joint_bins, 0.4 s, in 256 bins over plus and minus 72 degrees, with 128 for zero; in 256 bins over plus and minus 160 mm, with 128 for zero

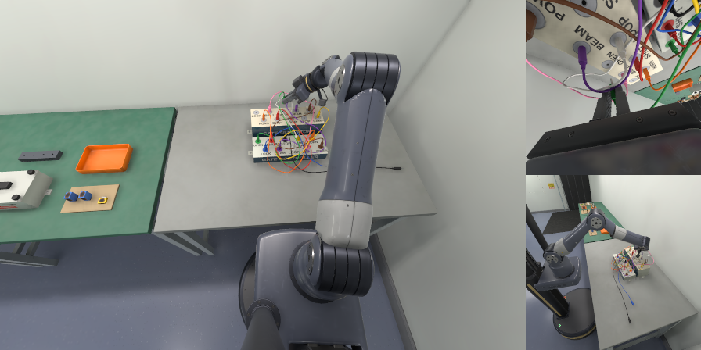R joints 6 60 53 46 63 -97, 707 78 164, 23 62 -75, -94 34 -1, 11. Torso joints 531. Base. Camera 9 155 740, 49 1 -87, 3 -100 0

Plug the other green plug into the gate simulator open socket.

128 131 128 129 126 126 1 128 128 128 128
